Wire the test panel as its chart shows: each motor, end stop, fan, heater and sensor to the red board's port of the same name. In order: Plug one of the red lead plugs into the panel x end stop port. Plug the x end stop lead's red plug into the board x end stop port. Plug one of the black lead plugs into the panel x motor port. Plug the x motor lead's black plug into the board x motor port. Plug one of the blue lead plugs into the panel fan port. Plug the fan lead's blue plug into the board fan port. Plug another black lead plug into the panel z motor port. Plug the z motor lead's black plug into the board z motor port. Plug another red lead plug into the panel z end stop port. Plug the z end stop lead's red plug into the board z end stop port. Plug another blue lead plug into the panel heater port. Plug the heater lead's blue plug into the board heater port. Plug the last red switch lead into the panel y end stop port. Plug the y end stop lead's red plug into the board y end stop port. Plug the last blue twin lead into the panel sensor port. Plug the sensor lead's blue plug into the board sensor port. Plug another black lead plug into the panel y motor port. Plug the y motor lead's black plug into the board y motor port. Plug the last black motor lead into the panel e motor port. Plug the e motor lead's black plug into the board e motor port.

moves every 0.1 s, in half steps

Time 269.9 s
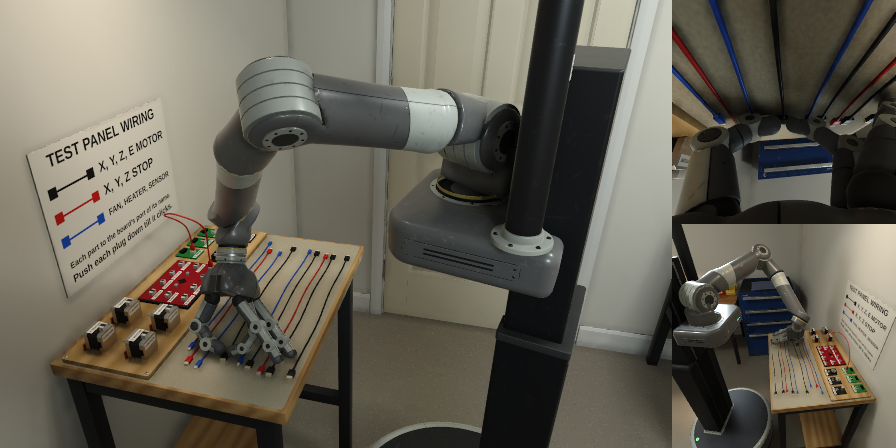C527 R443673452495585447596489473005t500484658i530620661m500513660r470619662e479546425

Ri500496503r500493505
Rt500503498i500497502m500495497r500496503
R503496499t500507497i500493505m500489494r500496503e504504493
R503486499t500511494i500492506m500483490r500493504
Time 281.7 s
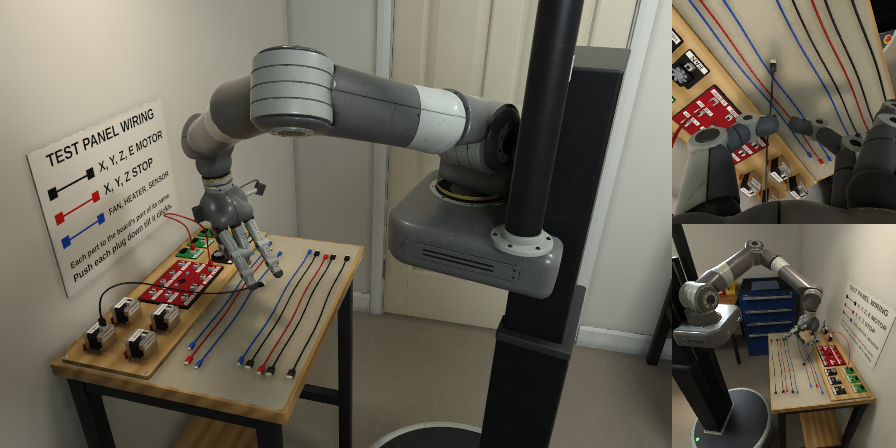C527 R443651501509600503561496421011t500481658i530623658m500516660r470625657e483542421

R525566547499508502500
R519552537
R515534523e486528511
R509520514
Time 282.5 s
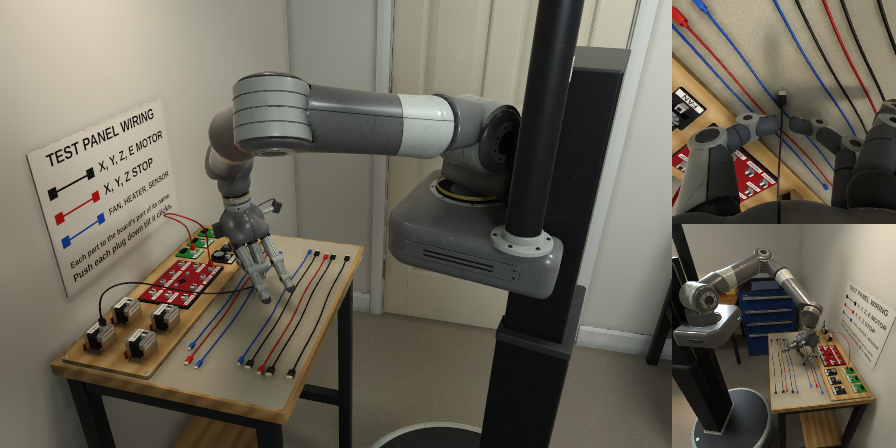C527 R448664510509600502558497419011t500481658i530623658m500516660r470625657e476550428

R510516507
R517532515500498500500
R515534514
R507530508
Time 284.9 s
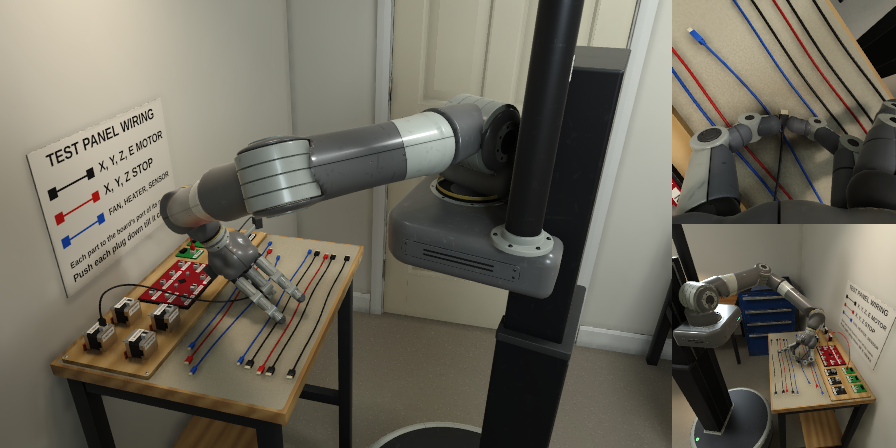C527 R456673506547585523558489420006t500484658i530623658m500513661r470625657e477569420

Rt500500499m500499500
Rt500502499i500499500m500496498r500497503
Ri500497503r500495505
Rt500503499i500496503r500493506
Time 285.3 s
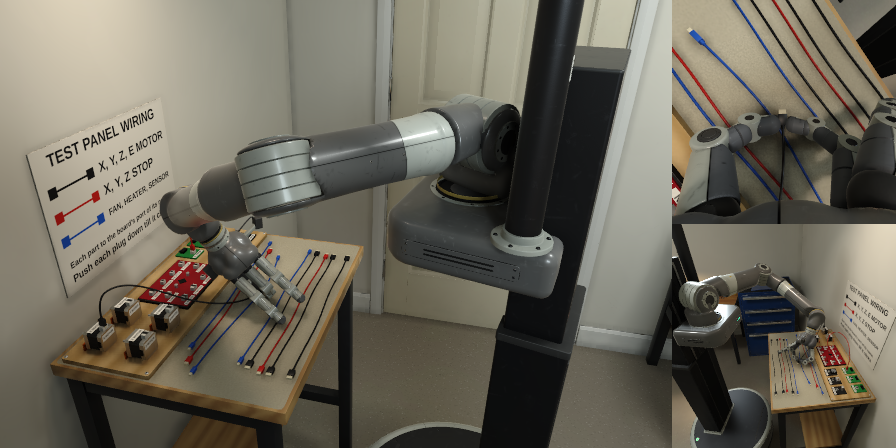C527 R456673506547585523558489419005t500483658i530620662m500512660r470622659e478569420

Ri500498502r500492506
Rr500496503
Ri500496503r500495504
Ri500497502r500494504
hold
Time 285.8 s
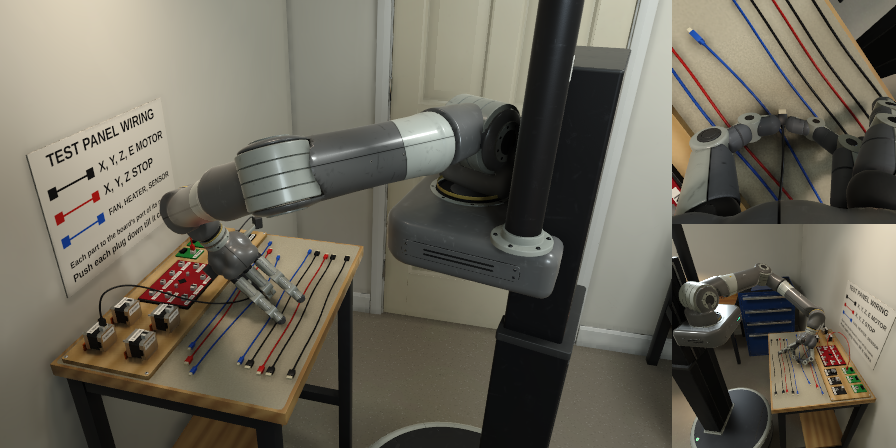C527 R456673505547585523558489420005t500483658i530615665m500512660r470616664e477569420

Rt500504498i500498501m500495497r500497502
R498496499t500507496i500496503m500490494r500495503
R498488499t500511494i500493504m500484490r500492505
R500476500500500500500t500513492i500492505m500481488r500492505
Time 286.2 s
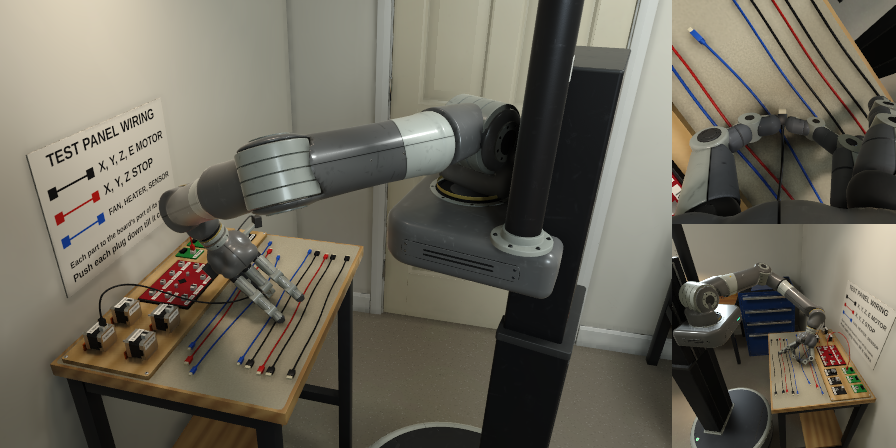C527 R455671505547585522558489420005t500483658i530611667m500512660r470611667e478568420

R502472501i500492505r500492505
R502476501t500513492i500492505r500492505
R500484500i500492505r500492505
R500492500i500493503r500492504
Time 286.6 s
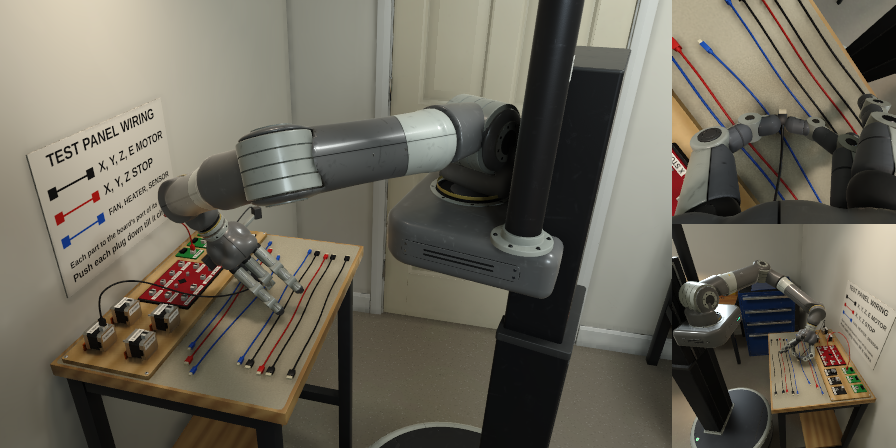C527 R456666505547585522558489420005t500484659i530601673m500512660r470601673e478565420

hold
hold
R488486494i500497501r500498501e500498500
R474472484e504486497
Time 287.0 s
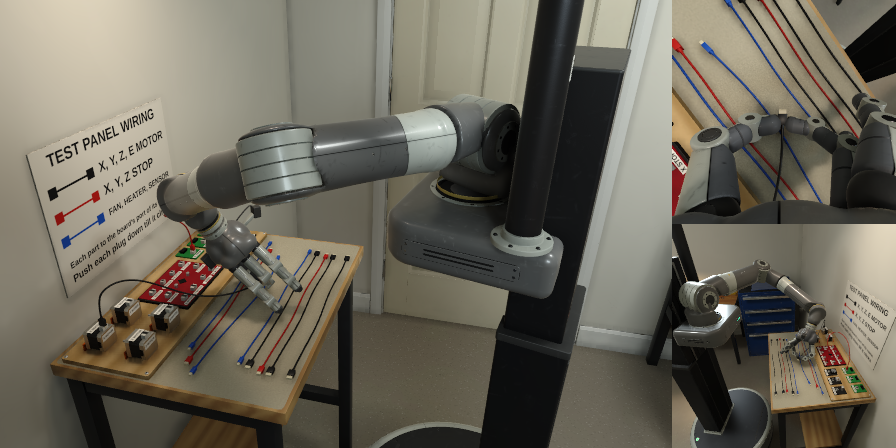C527 R455665505547585522558489420005t500484659i530596675m500512660r470596676e478564420

R467462481493496505500e501470503
R464460482486492511500
R470462484478488516500
R473466486475486518500
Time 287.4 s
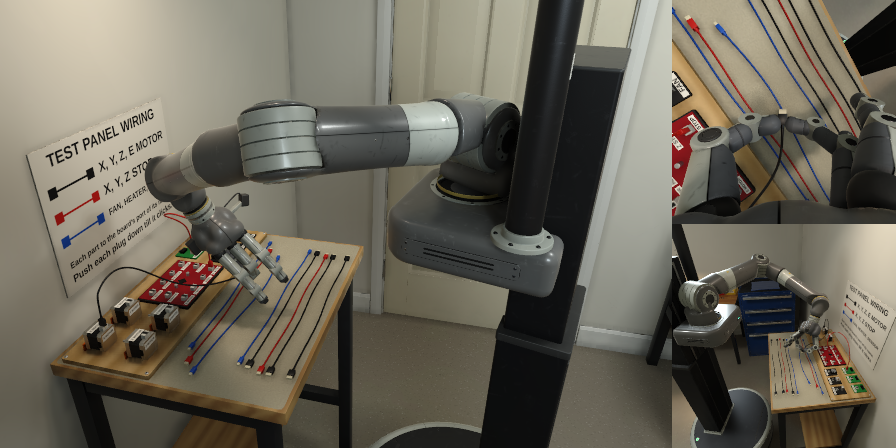C527 R447657501540590516564486424005t500484659i530595676m500512660r470595676e479555420

R471468487474486520500
R470472489472486519500
R467476490472486519500
R463478492474486520500
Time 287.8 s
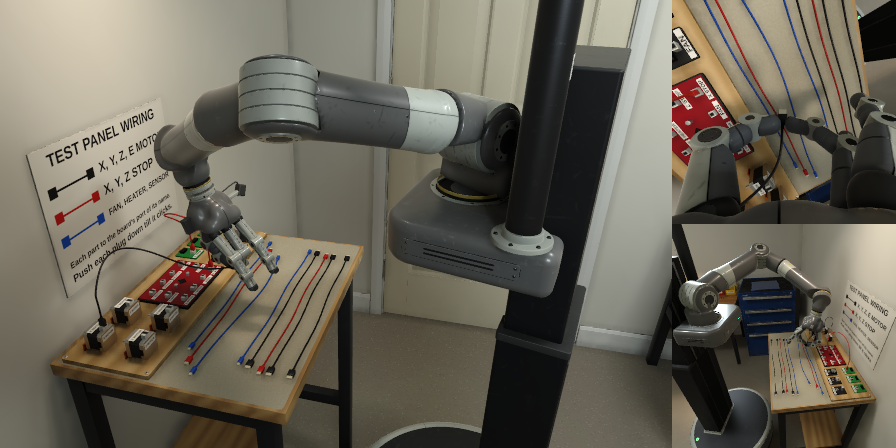C527 R441651498526596503573482434005t500484659i530595676m500512660r470595676e479543426

R463482494474484520500
R460488495472484519500
R458492499472486519500
R456496502474486520500
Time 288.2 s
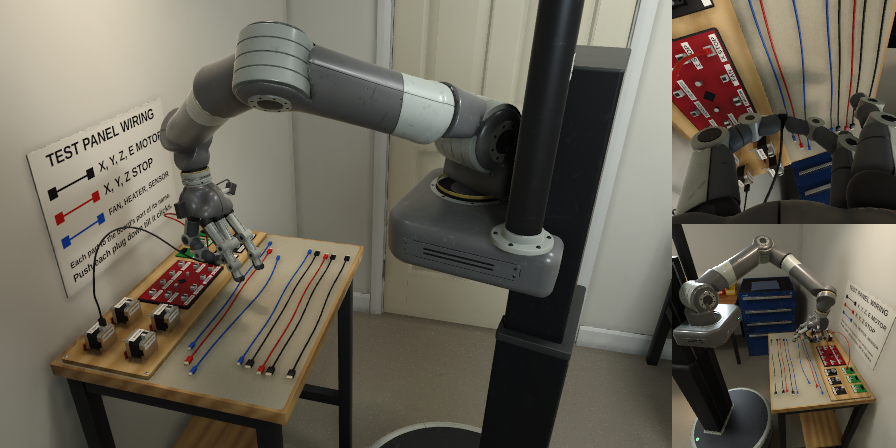C527 R431648496511598483584482448005t500484659i530595676m500512660r470595676e476535437

R456498502474486520500e481492558
R456500502474486520500
R456502502474486520500
R455500504472486519500
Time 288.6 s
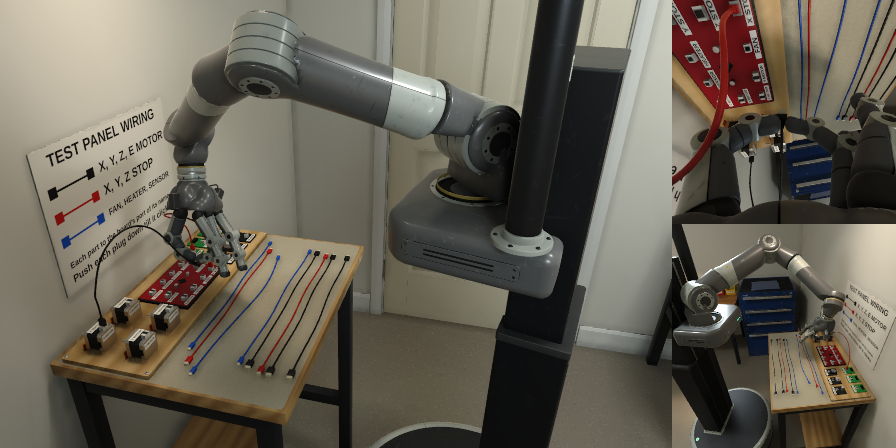C527 R421648496499594465591486461005t500484659i530595676m500512660r470595676e472534451

R458502503472486519500
R455504504474486520500
R448514500478488516500
R444526500483492511500
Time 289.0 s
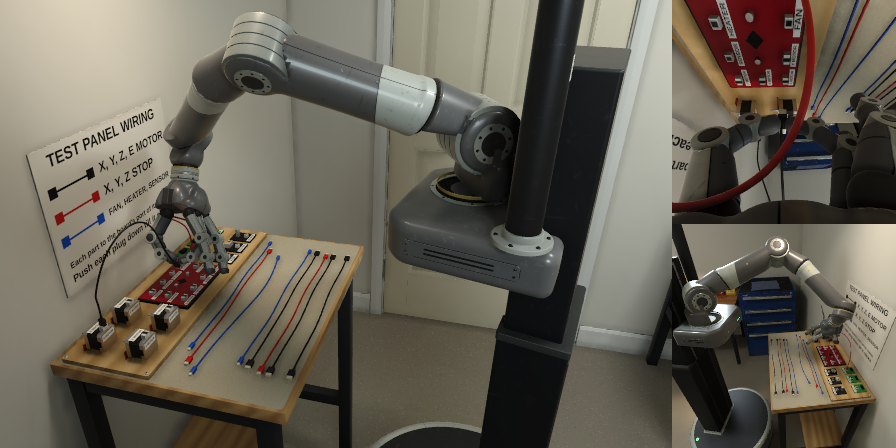C527 R410649496492585448596493474005t500484659i530595676m500512660r470595676e468537467

R458542499
R478548500498500504500
R492540498
R496526498
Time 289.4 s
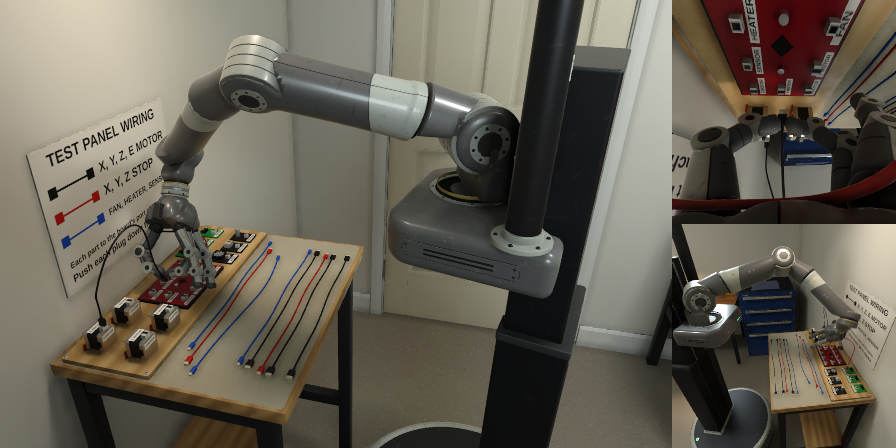C527 R404658496491583445597495476005t500484659i530594676m500512660r470595676e465546473

R498512499
hold
hold
R501512503495500502500
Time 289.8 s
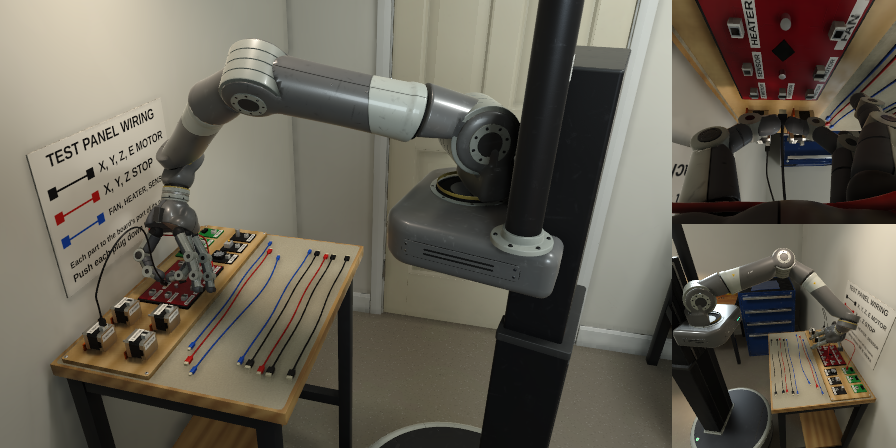C527 R403659496490583445597495475005t500484659i530594676m500512660r470595676e465547473

R502526505490500502500
R501526507e494528517
R499516502
R500510496
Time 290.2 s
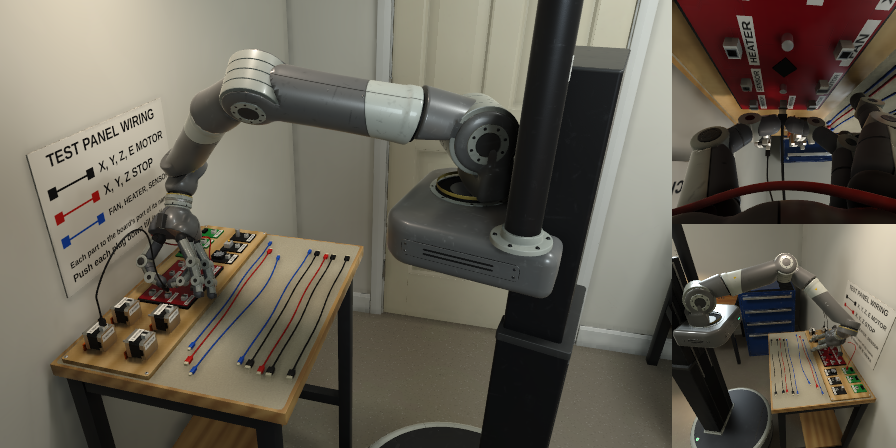C527 R403664497490580441597494476005t500484659i530594676m500512660r470595676e463552476

R499508497
R501508498
R500506500502500501500
R501504503514502498500
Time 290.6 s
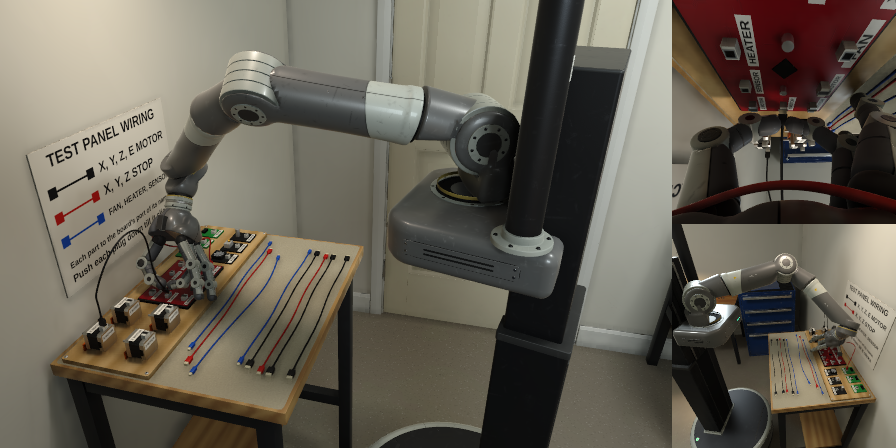C527 R403664496489581442597495476005t500484659i530594676m500512660r470595676e463552476

R502504505529502497500
R504502506536502496500
R504500509537502494500
R506500510537502494500
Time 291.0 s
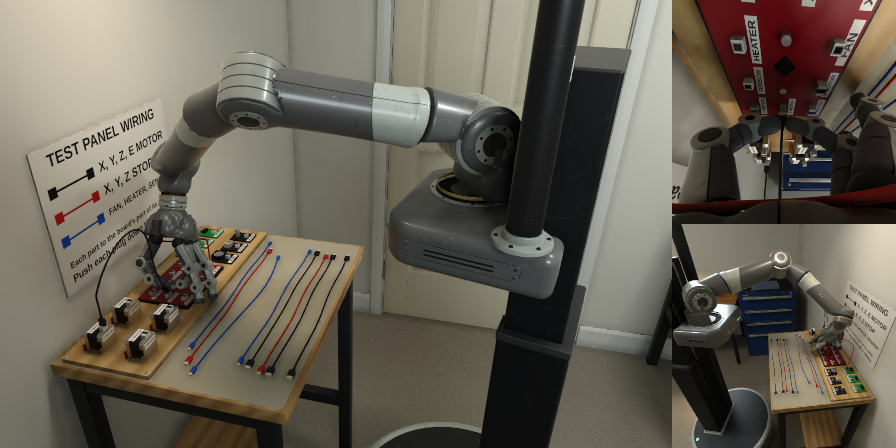C527 R403664497491592462597498474004t500484659i530594676m500512660r470595676e465550460

R506500510537502494500
R504502506524502497500
hold
R502502505
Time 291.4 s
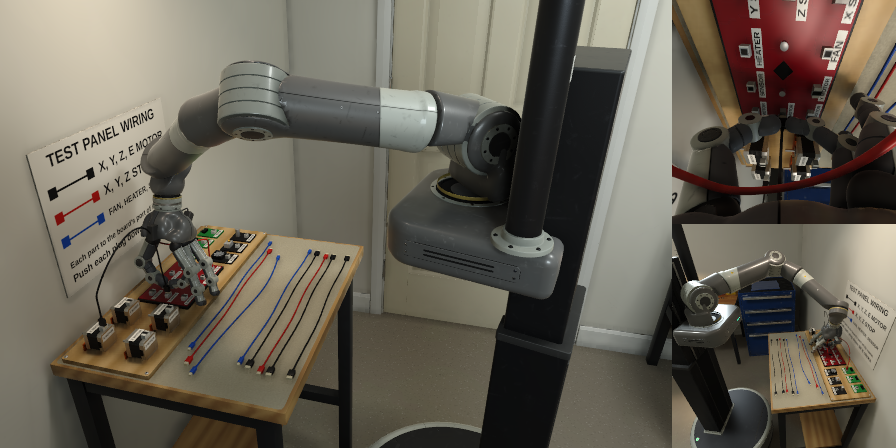C527 R404664498493597478596501473004t500484659i530594676m500512660r470595676e467550449

hold
hold
Rt500515491i500501500m500478486
R501502503t500519488m500473481
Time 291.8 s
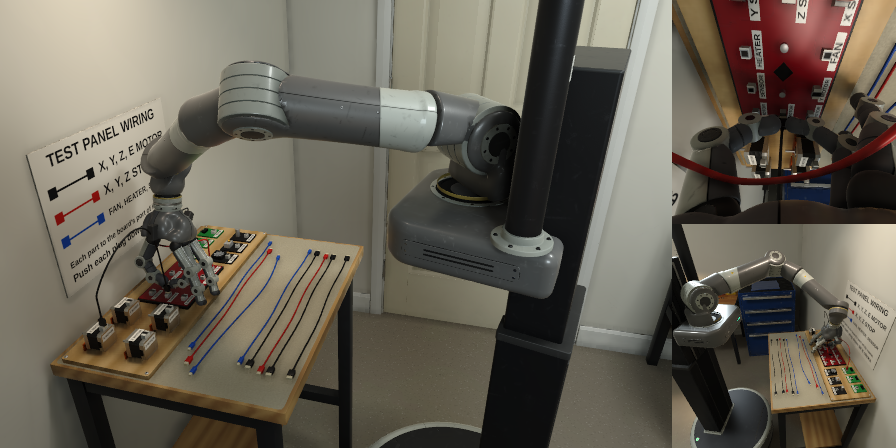C527 R404664499493597478596501473004t500484659i530595676m500512660r470595676e467550449

R501504503t500519487m500472480
R501508503i500499500
R502512501t500519487
R504512502
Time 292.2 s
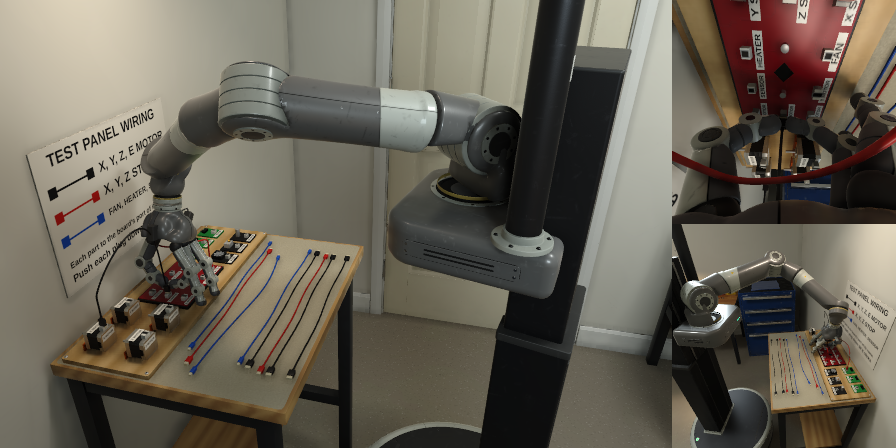C527 R404665499493597478596501473004t500484659i530594676m500512660r470595676e467551449

R504512502t500520487m500471480
hold
hold
R504512500
R504516500
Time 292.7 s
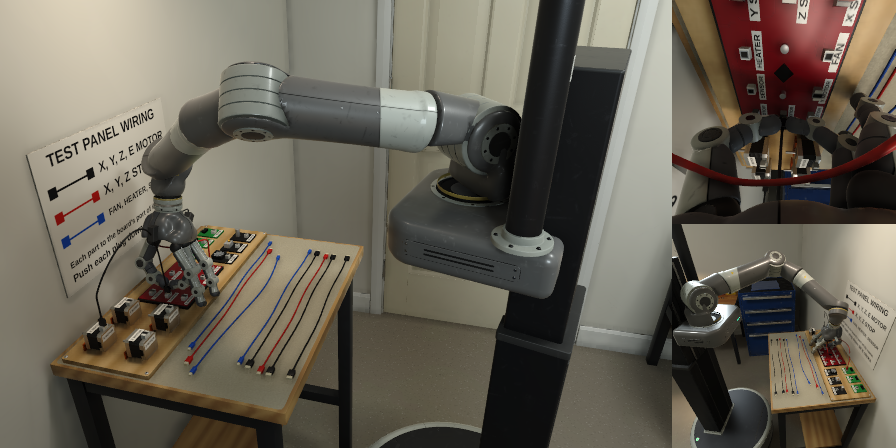C527 R404665499493597478596501473004t500484659i530594676m500512660r470595676e467551449

R504518500
R504516500
hold
hold
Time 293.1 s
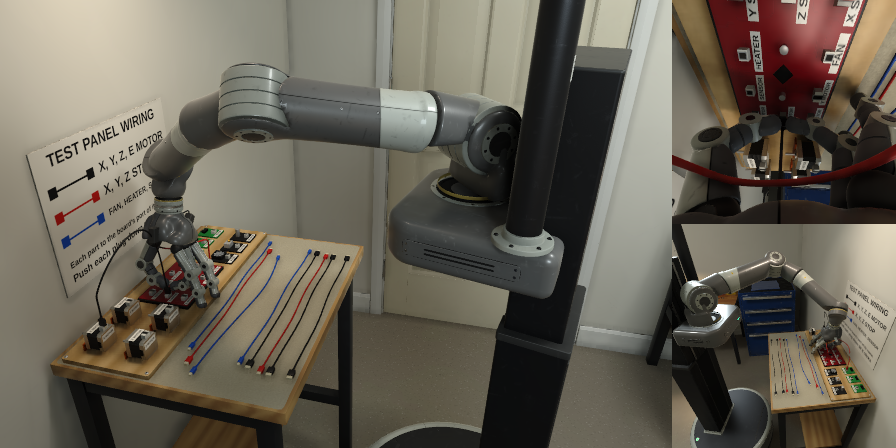C527 R404666499492597478596501473004t500484659i530594676m500512660r470595676e467551449

R504506500
R503498499
R502498501
R502498501
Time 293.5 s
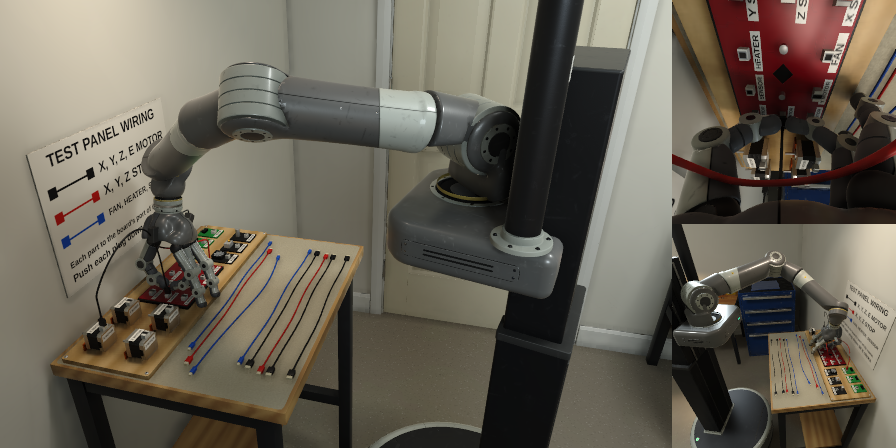C527 R404666499493597478596501473004t500484659i530594676m500512661r470595676e467551449

Rm500470478
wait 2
R502502501t500515489i500508497m500478484r500507496
Rt500506495i500516491m500492493r500519490
Rt500499498i500522487m500503498r500522486
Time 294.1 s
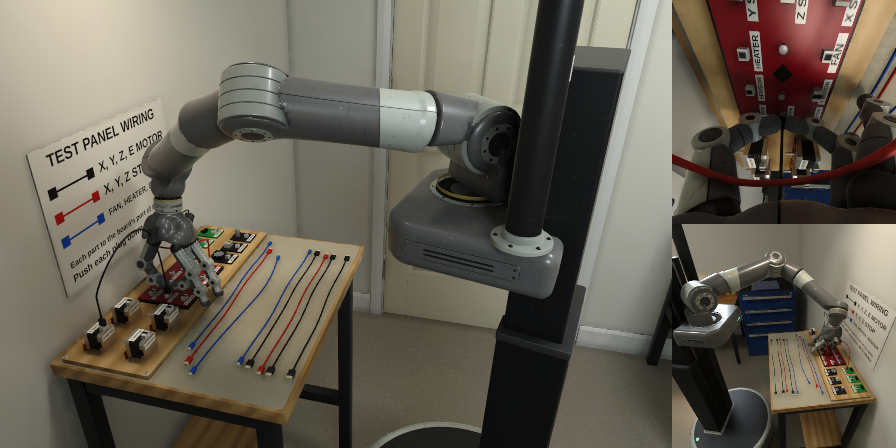C527 R404666499493597478596501473004t500484659i530605671m500512661r470608670e467551449

Rt500498499m500505499r500520486
R503496504t500497499i500513491m500505500r500512490
R503488508i500509492r500511490
R503476515m500501501r500508493
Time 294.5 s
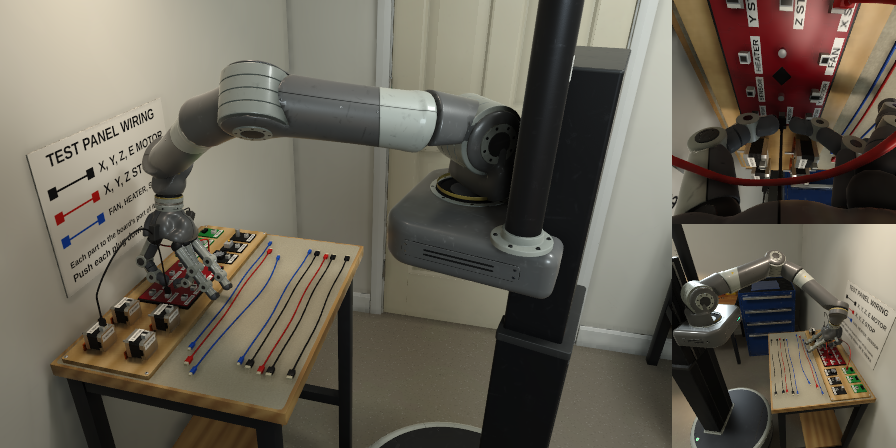C527 R405664500493597478596500472012t500481658i530622659m500517660r470621660e467550450

R505460521t500500501e502484505
R506434519t500501500m500499500
R504414513i500501500r500501499
R503402511506500496500
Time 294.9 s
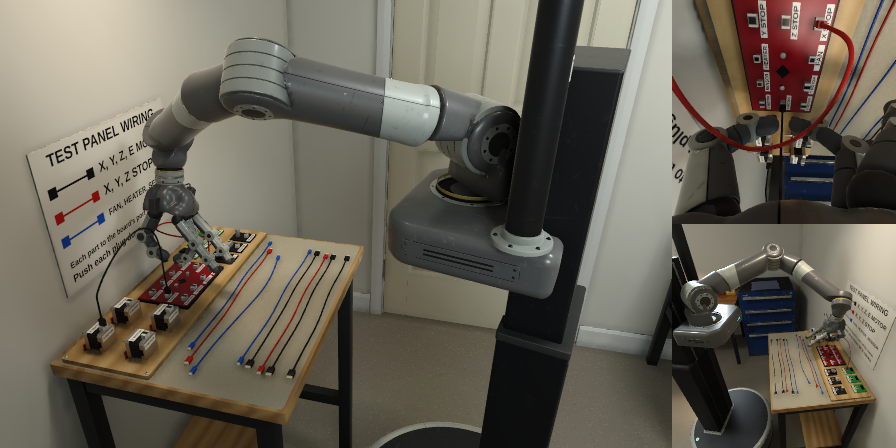C527 R406649504493598479596501472011t500482658i530625656m500516660r470625657e469543450

R503400508513498493500
R499398502515498492500
R502400501518498491500e524466472
R519406507518498491500e526470466
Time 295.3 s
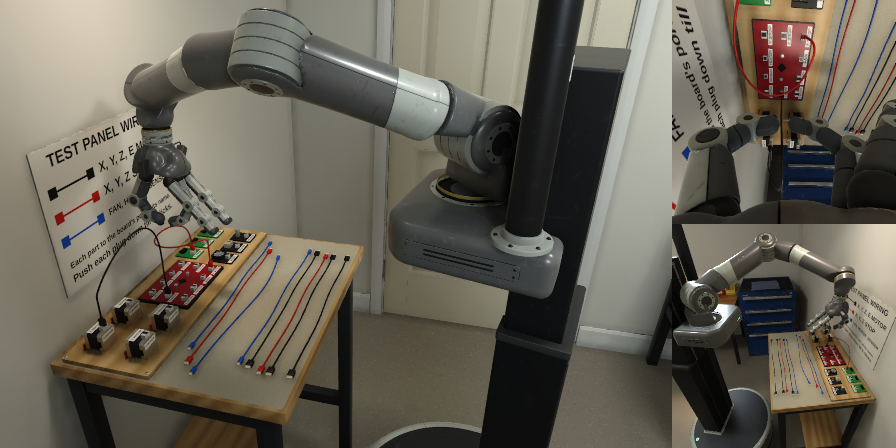C527 R406629505498599489596499473010t500482658i530625657m500516660r470625657e474533445

R539420516518498491500
R565450522518500491500
R585482528518500491500
R594502531518498491500
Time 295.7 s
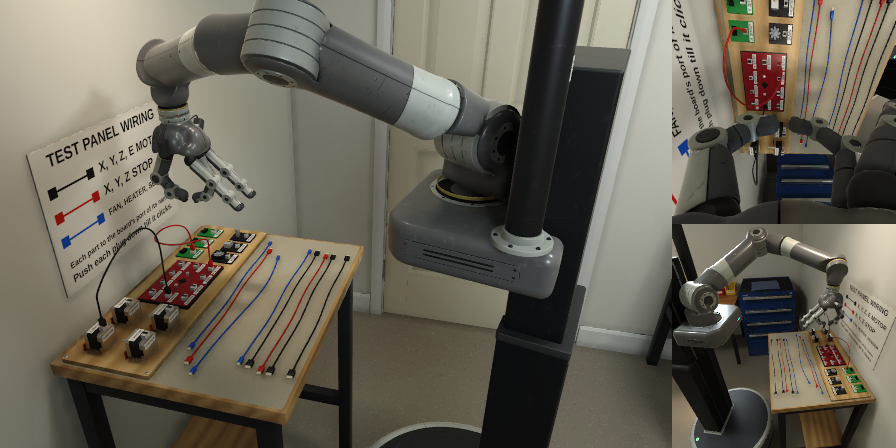C527 R422617511504600504596497474010t500482658i530625657m500516660r470625657e481527435

R596510532519498489500
R596512532519498489500e519522447
R595516533518498491500e515530449
R589528537518500491500
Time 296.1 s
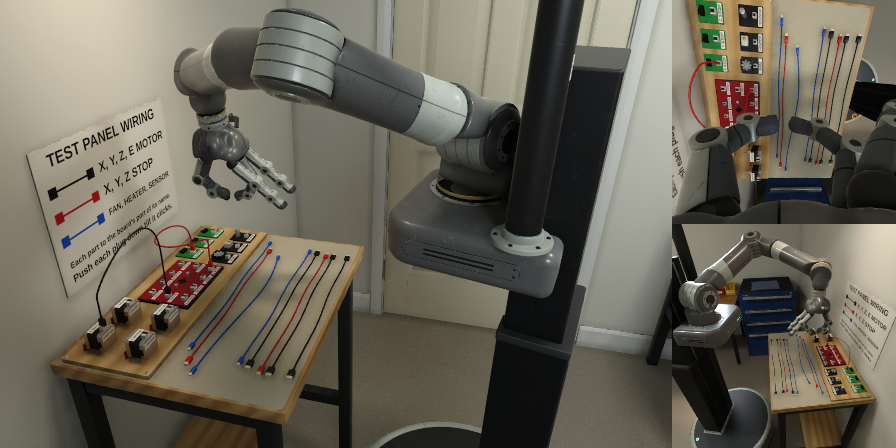C527 R443620518510598517597495474010t500482658i530625657m500516660r470625657e486531424

R583542540519500489500
R569556545519500489500
R559568546521498490500
R553576545520498492500
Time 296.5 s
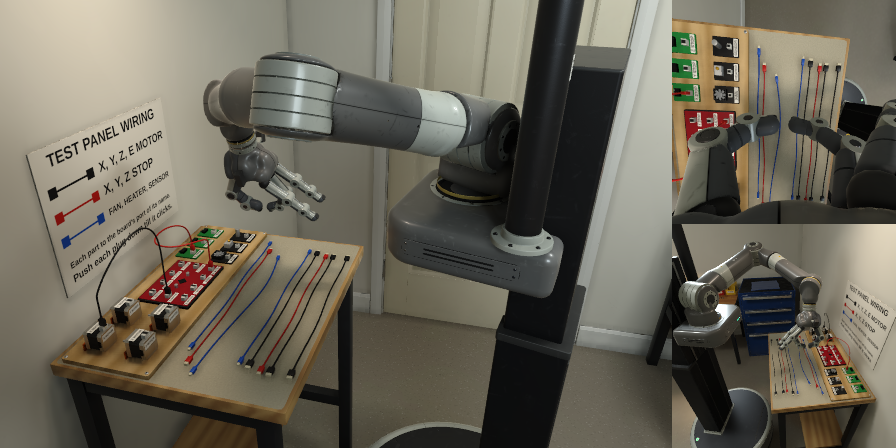C527 R458633528516594530596492474010t500482658i530625657m500516660r470625657e484542419

R551578544520500492500e485584486
R550578546520500492500e485590490
R550578546518498491500e487586495
R550578546517498493500e487582503
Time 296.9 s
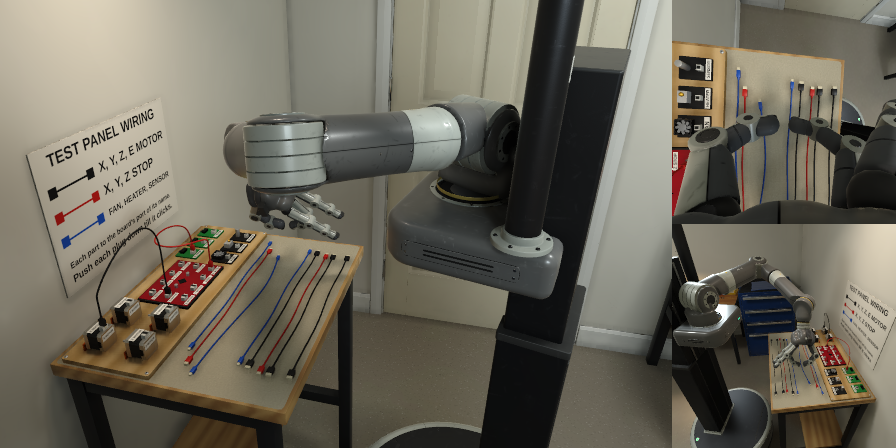C527 R469650537521588542596489474010t500482658i530625657m500516660r470625657e481559417

R549576545514498494500e489578503
R543564538
R535550529504500500500
R523532521
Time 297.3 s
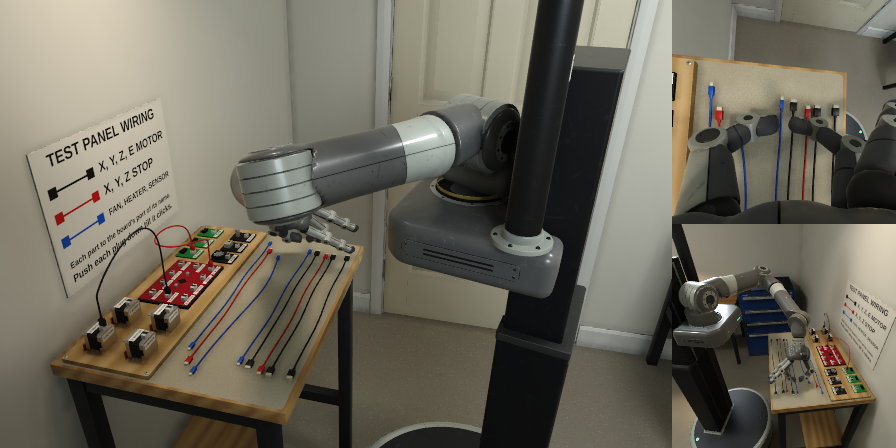C527 R478663545523585547596489473010t500482658i530625657m500516660r470625657e478572420

R512520511
R506510505
hold
hold
hold
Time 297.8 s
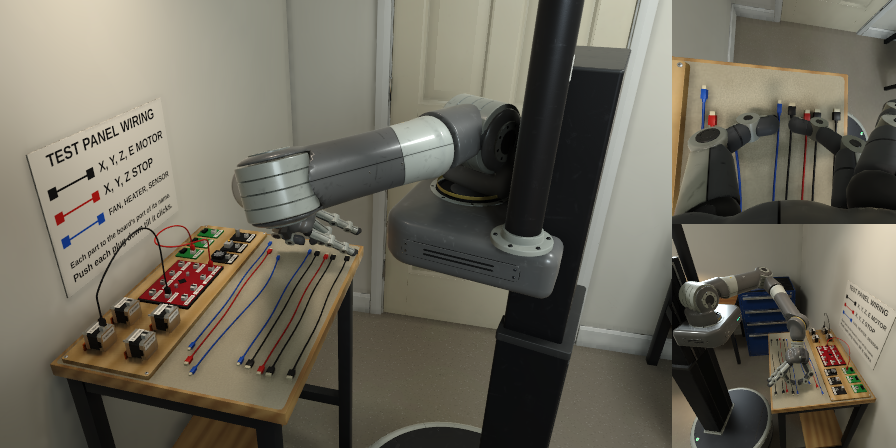C527 R479664546523585547596489473010t500482658i530625657m500516660r470625657e477573421

R503516513t500501500m500498499
R505532525t500505497i500497502m500491495r500497503
R504534527t500502499i500499500m500497498r500499500
R503528520t500506497i500497503m500491496r500497503
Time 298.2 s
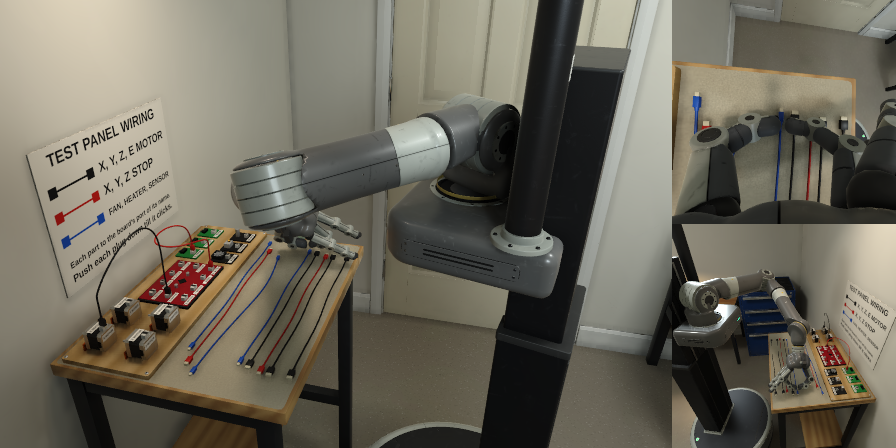C527 R479670550523585547596489473002t500485656i530622659m500510657r470623659e474577426

R502520510t500500501i500502499m500500501r500501499
R498514504t500504499i500496504m500494498r500496503
R492508503t500498502i500502498m500505504r500501499
R486508502t500497503m500505503r500505496
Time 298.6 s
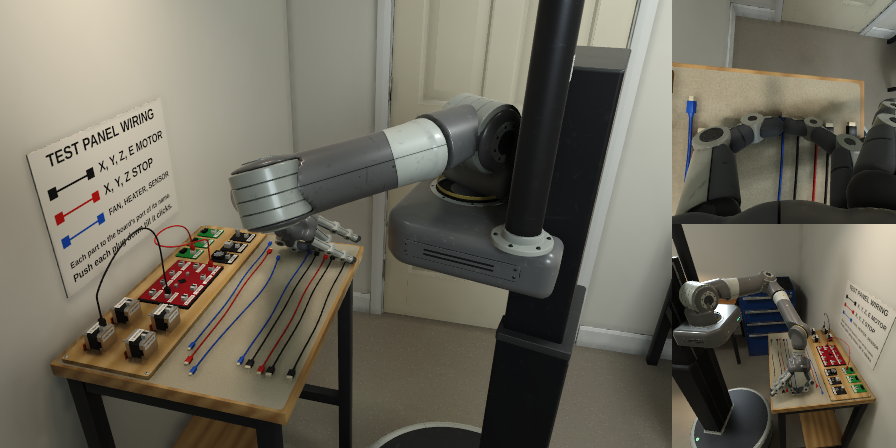C527 R479672552523585547596489473000t500488655i530622660m500508657r470618663e473578428

R484508501t500496504r500505496
R484506496t500498502i500504497m500504503r500504496
Rt500499500
R496506495i500502498m500502503
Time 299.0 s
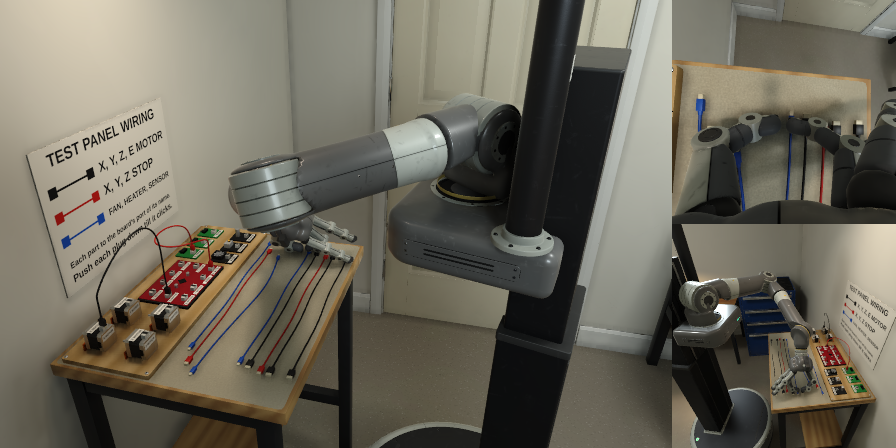C527 R476673552523585547596489473005t500484658i530624658m500513658r470624658e473578428

R497506496m500502504
hold
Rm500503504
Rm500503504
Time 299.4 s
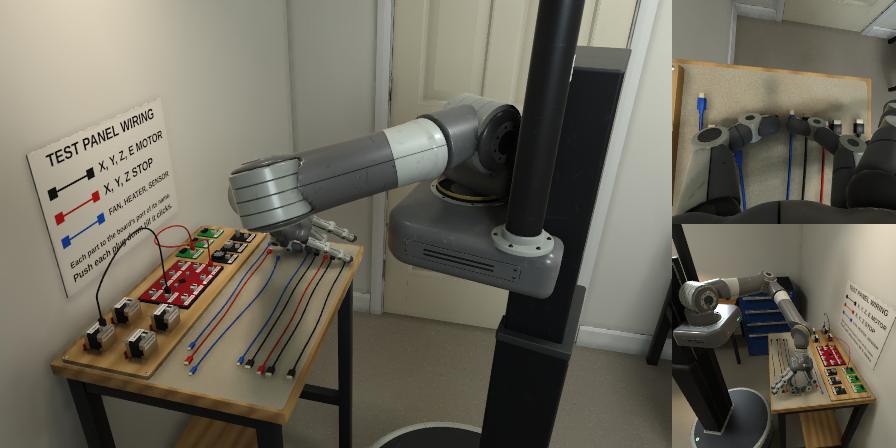C527 R476673552523585547596489473005t500484658i530625657m500513659r470625657e473578428

hold
R500510500
R501512498m500504504
Rm500504505
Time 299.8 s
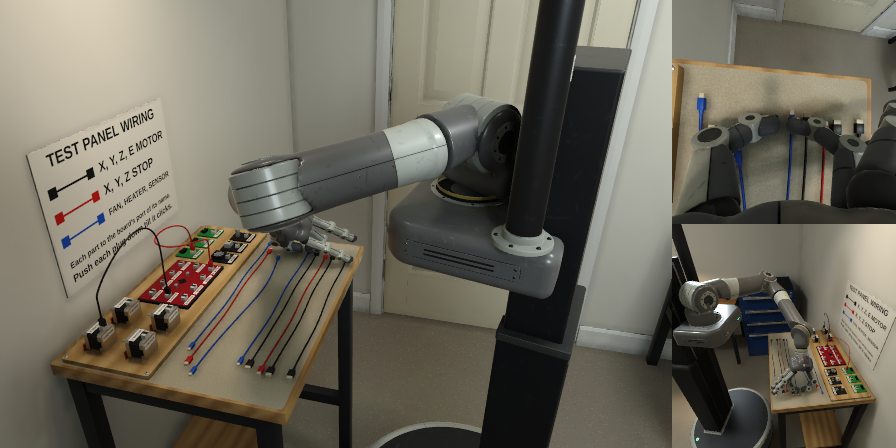C527 R476673552523585547596489473005t500484658i530625657m500513659r470625657e473578428

hold
R498512499
Rm500505506
Rt500501500m500504506
Rt500505500m500497503
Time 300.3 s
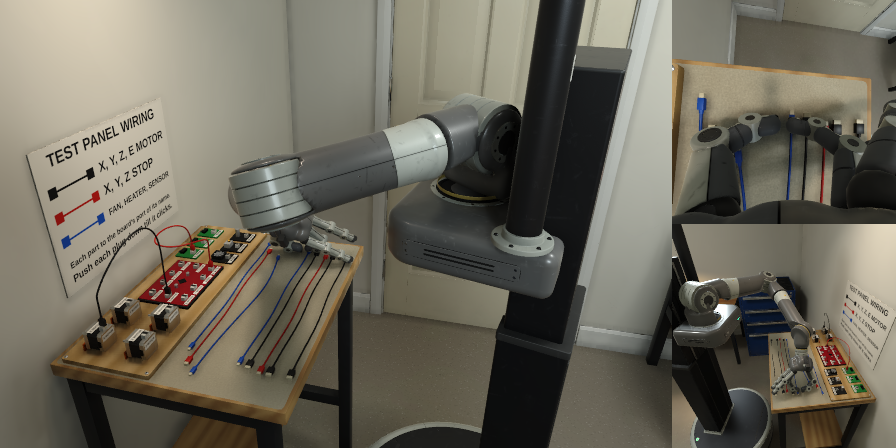C527 R476673552523585547596489473005t500484658i530625657m500513659r470625657e473578428

Rm500497502
Rt500505500m500496501
Rt500504500m500497502
R498512499m500497502
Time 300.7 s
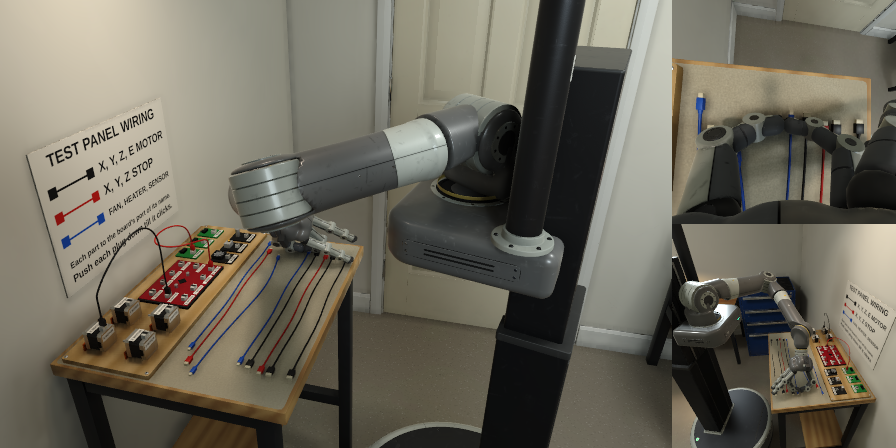C527 R476673552523585547596489473000t500489658i530625657m500509658r470625657e473578428

hold
Rt500501499i500499501m500501501r500499501
Rt500502498i500494505m500500501r500495505
Ri500493506m500499501r500493506
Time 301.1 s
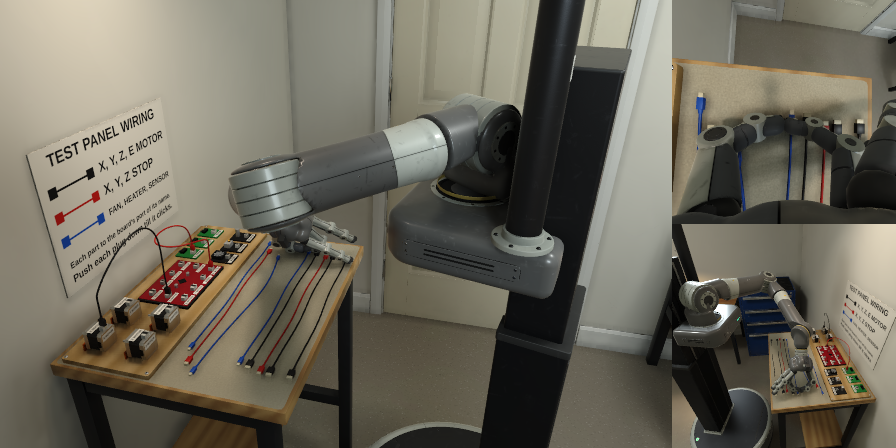C527 R476673552523585547596489473000t500489658i530623658m500509657r470624658e473579428

R500508500i500493506r500493506
R500500500i500493505
R498490499t500506497m500492498r500495504e503498495
R500480500500500500500t500510494i500494504m500486493r500493505e502492496
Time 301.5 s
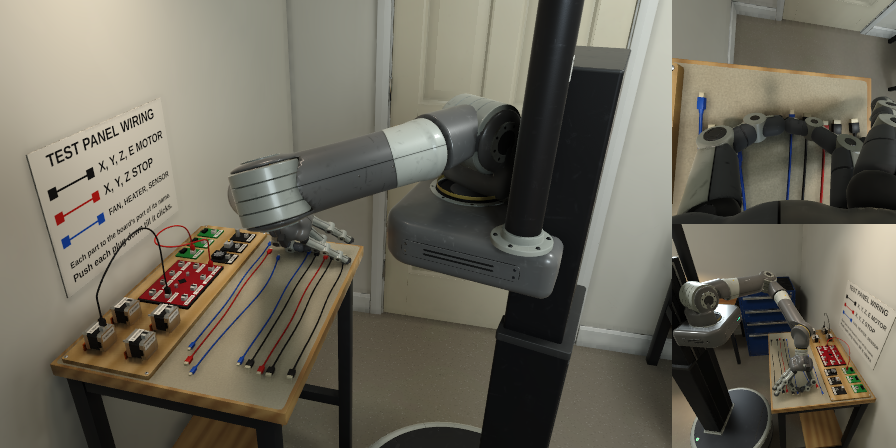C527 R476672552523585547596489474000t500490658i530614665m500509658r470617663e473578427

R501472498t500511493i500492505m500484491r500492506e502486496
R500476500t500511493i500492505r500492505e502490496
R500486500i500492505r500492505
Rt500510493i500492505m500486491r500493504
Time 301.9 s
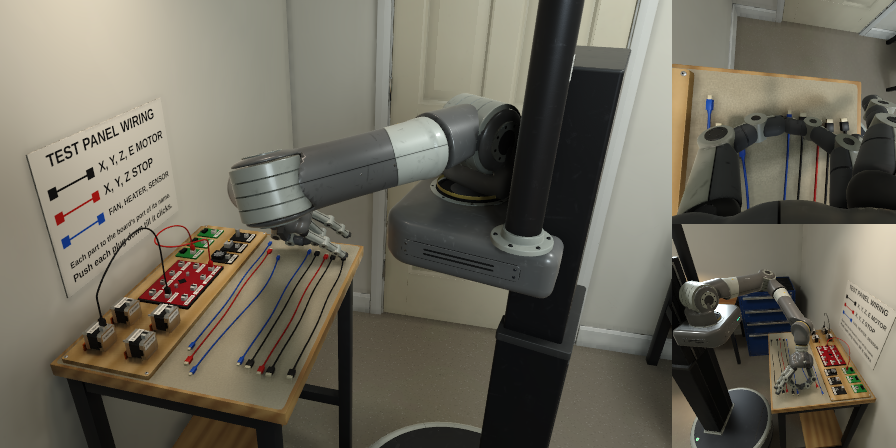C527 R476667551523585547596489474000t500491657i530606670m500508658r470607670e474576427

Rt500506496i500492504m500491495r500492505
Rt500501498i500491504m500497498r500492505
Rt500498500i500491504m500502501r500491504
R500502496i500496502m500502501r500497501
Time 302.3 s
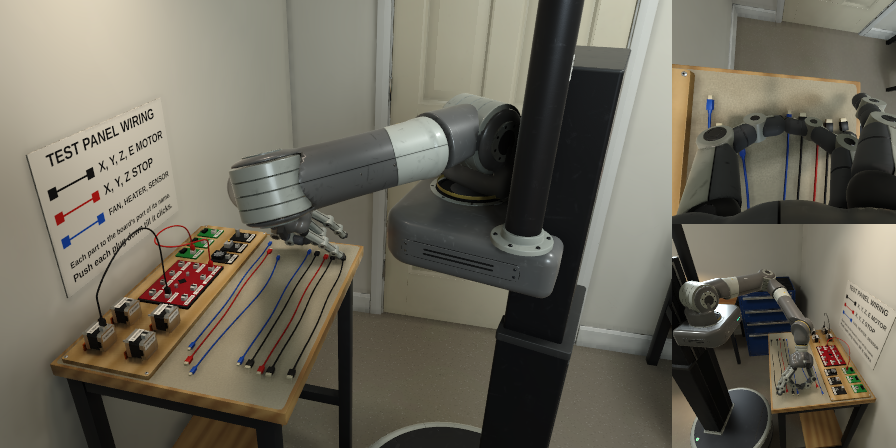C527 R476667551523585547596489473000t500489657i530595676m500509658r470598676e474576426

R502508479t500496500i500508496m500505501r500509495
R502516465500498500500t500492500i500520489m500507501r500523486
R502522470t500491500i500519489m500508501r500520487
R502522483i500520487r500513490
